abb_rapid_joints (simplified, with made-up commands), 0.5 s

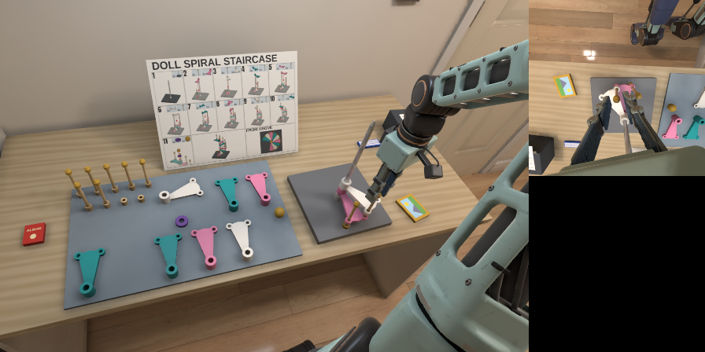R joints 76 36 31 107 -26 44 -37, 327 -371 155, 0 0 -100, -10 99 0, 28. Torso joints 366. Base. Camera 62 152 770, 52 -37 -77, -47 -88 10
MoveAbsJ [75.9,36.1,31.3,106.9,-25.7,44.3,-36.6], v10, fine, tool0;
g_MoveTo 27.6;
Set_torso [366.1];
Set_base [0.0,0.0,0.0];

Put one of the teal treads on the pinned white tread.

MoveAbsJ [77.3,32.3,33.4,106.8,-23.2,47.8,-39.1], v40, fine, tool0;
Set_base [-0.1,0.0,0.0];
